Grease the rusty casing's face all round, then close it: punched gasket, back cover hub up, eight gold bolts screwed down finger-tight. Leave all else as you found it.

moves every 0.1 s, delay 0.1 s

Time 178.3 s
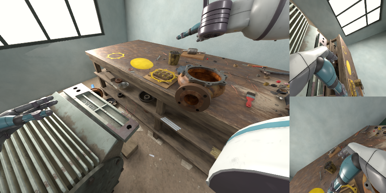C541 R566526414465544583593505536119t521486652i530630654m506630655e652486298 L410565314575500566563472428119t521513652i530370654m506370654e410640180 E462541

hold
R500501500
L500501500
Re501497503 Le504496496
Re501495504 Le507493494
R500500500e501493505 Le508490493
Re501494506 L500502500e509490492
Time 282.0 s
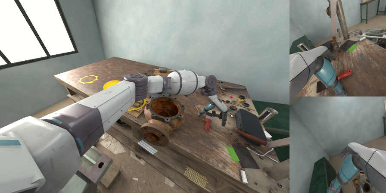C538 R684507273565552555564500423119t521486652i530630654m506630655e629471153 L610627358490598485416500554085t521513652i522370653m508446593e490563355 E532538

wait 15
L500489500i500507502
L500476500t501497501i500511502e497486503
L500459500t500493501i500513501e498476505
L500449500t500490501i500511500e498472505
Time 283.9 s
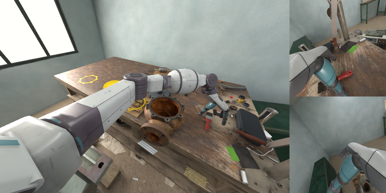C538 R684507273565552555564500423119t521486652i530630654m506630655e629471153 L610621358490598485416500554079t521512652i522379655m508445593e489558356 E532538

L499444500t500489500i500510500e497471505
L496444502t500490500i500510500e496471505
L488447506500500500500t500490500i500511496e487474506
L478451510t500489500i501511490e479476508
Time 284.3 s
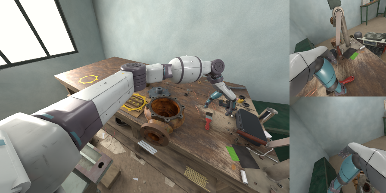C538 R684506273565552555564500423119t521486652i530630654m506630655e628471153 L609599359490598485416500554059t522498653i522393654m508445593e486546359 E532538

L465464516501500500500t500490498i502510485e468481511
L455476520t501490492i503509485e457489511
L449490523501500499500t502489485i502508491e451498511
L448497524t502490482i501509496e450501509
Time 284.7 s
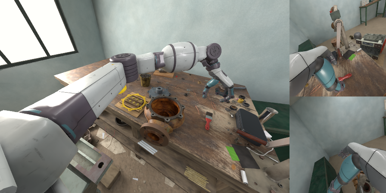C538 R684507273565552555564501423119t521486652i530630654m506630655e629471153 L595585365491599487416500554037t522484649i524408637m508445593e470541363 E532538

L447503524501501500500t501492487i501510499e452502507
L447501524501501500500t500492494i501506500e453502505
L448500524t500491499i501505500e453503502
L447501524501500500500t500492500e455502501
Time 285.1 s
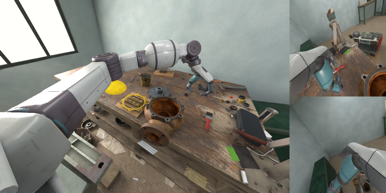C538 R684506273565552555564501423119t521486652i530630654m506630655e629472153 L573585375493599489416500554021t524473634i526418636m508445593e450542365 E532538

L447501524501500499500t500494500e454501499
L447501523501500499500t500498500i500501500e457502498
L448500523t500498500e459502496
L448501523501500500500t501498500e461501495
